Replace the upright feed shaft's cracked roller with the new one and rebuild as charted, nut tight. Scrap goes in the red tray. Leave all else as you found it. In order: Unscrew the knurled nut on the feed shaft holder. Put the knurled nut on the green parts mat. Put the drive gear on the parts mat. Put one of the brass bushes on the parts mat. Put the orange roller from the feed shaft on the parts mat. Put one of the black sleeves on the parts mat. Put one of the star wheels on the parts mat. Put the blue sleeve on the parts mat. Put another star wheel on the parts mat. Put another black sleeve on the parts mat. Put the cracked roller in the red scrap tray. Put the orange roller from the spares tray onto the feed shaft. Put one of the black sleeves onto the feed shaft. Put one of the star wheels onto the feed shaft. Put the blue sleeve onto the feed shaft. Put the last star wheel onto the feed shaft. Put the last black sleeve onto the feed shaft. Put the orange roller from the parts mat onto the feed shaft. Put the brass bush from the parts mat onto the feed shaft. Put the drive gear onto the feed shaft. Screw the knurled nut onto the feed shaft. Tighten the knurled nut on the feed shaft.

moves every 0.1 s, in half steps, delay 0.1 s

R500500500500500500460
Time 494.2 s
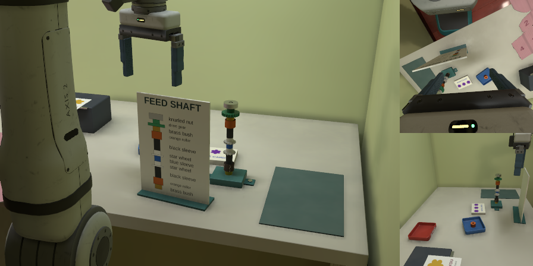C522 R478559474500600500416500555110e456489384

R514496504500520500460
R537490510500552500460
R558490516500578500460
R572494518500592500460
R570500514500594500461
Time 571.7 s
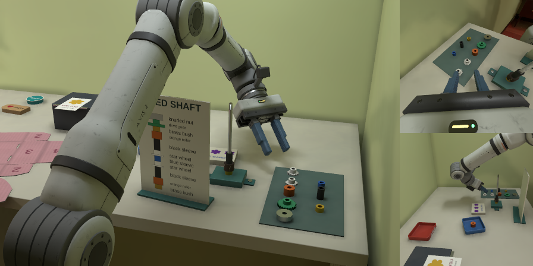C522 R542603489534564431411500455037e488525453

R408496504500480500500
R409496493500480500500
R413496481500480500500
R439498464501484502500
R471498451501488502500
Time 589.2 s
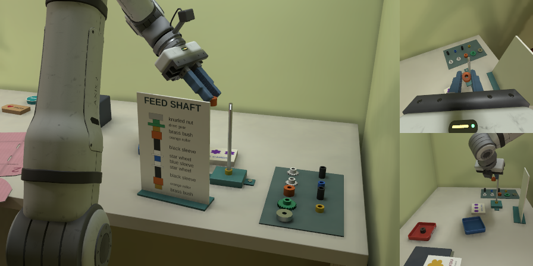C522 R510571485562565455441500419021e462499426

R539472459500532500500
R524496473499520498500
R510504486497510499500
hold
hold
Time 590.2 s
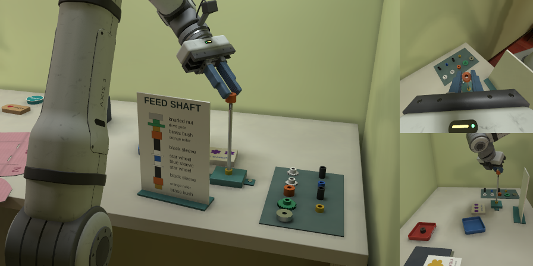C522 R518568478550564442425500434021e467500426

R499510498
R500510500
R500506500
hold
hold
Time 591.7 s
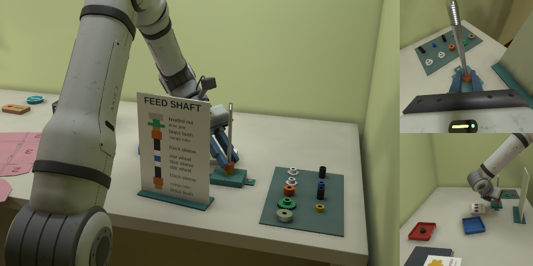C522 R518606477550564442425500434020e471509442

hold
hold
R498500501500500500516
hold
R500500500
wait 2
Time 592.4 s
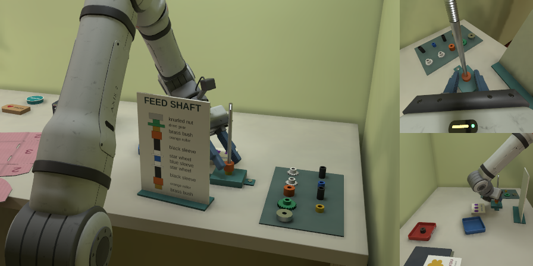C522 R518606477551564442425500434036e471510442

hold
R482498521
R470498542
R497500554500504500500
R540500554500510500500
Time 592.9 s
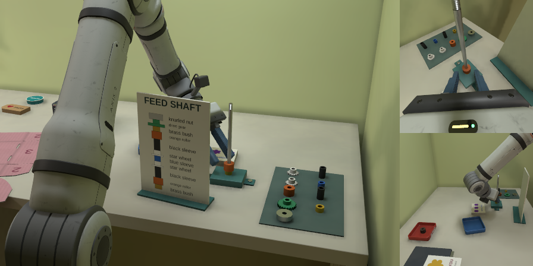C522 R514606483551564442425500434036e470511444

R573498541500512500500
R590498522500512500500
R599496504500512500500
R602498495500516500500
R599496487502516499500
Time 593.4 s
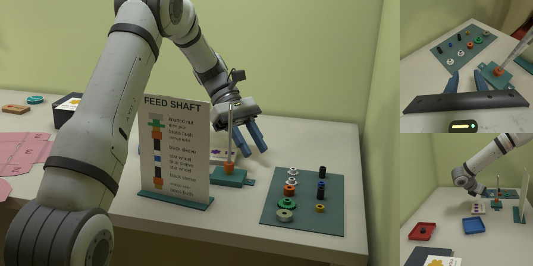C522 R536606491543564436417500444036e481521452

R599496481500516500500
R596496478500514500500
R591498475499514498500
R571498478499510498500
R550500485500508500500
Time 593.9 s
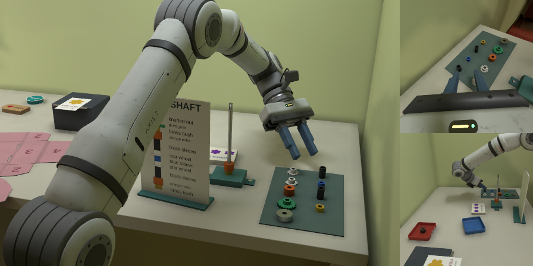C522 R562605485533564431410500457036e497530453

R527498493
R511500496
R502498499
hold
hold
hold
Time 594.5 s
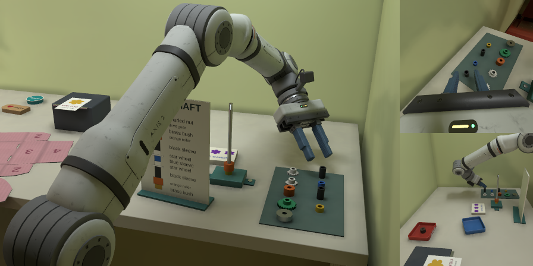C522 R567605484531564430409500459036e502533452

R503516490
R509530482
R510532480
R505526484500500500473
R503516490
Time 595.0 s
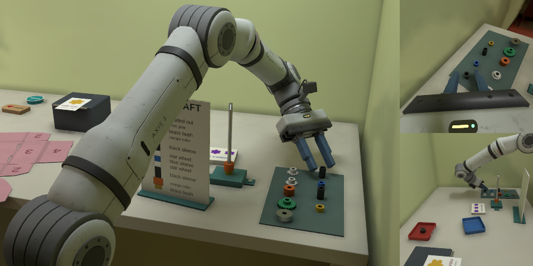C522 R568610481531564430409500459036e503533452

hold
R500502500
hold
R499500498
hold
R500500500500500500496
R500500500
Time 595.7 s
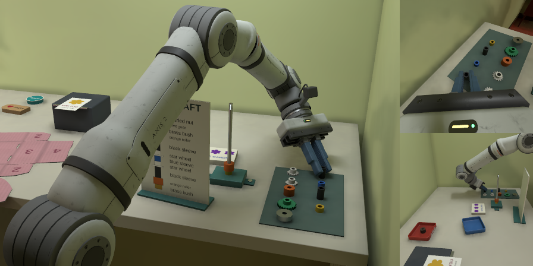C522 R569612480531564430409500459013e504533452

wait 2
R497476499
R493450498
R472432499502496499500
R449430499500492500500
R432432498500488500500
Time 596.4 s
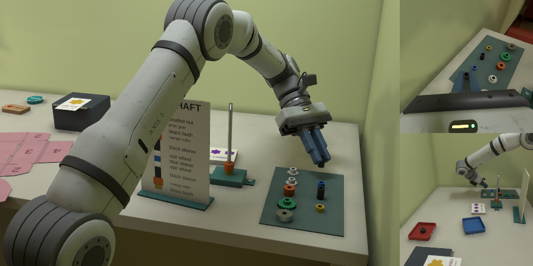C522 R566603480532565431409500458013e500528449

R427436496500488500500
R425438496500488500500
R423438497498488501500
R423438497498488501500
R423438497500488500500
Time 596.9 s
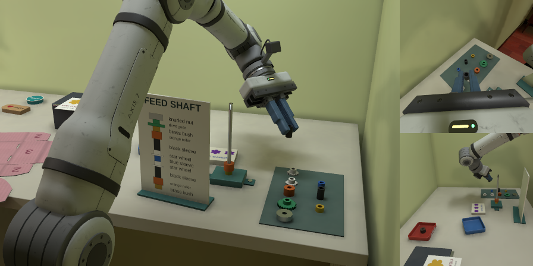C522 R547586479540564435415500447013e485512440

R425438496500488500500
R425440496500488500500
R427442497500488500500
R431448496498490501500
R449472499498492501500
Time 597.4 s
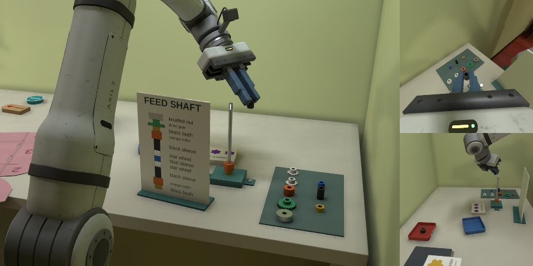C522 R526569478548564441422501437013e471501429

R468498498
R485506501501498502500
hold
hold
R500500500
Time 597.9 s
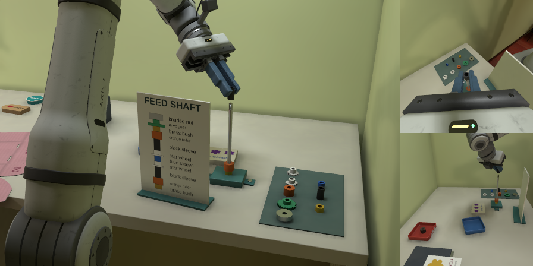C522 R518566477550564442425500434013e467499426

hold
R500504500
R498510501
R500510500
R501510497
R501510497
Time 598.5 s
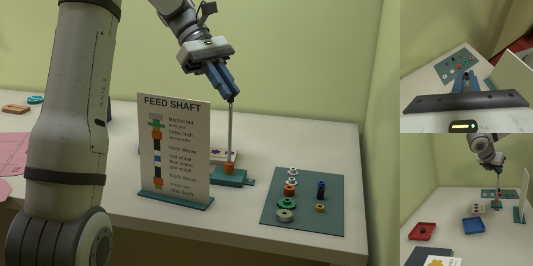C522 R518568478550564442425500434013e467500426

R500510500
hold
hold
hold
R500538500
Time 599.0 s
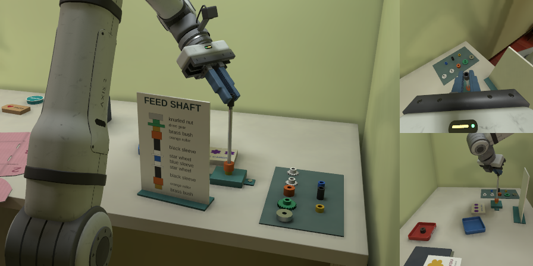C522 R518570477550564442425500434013e467500427

R500578500
R500594500
R497592499
R500590500
R500586500
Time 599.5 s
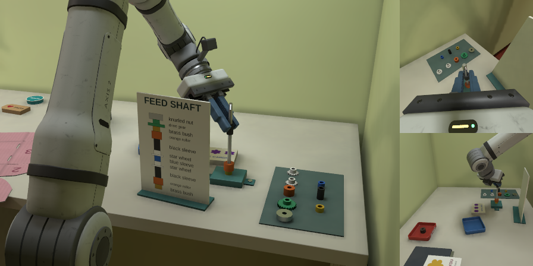C522 R518588477550564442425500434013e469504433

R500564500
R498536501
R497516499
hold
hold
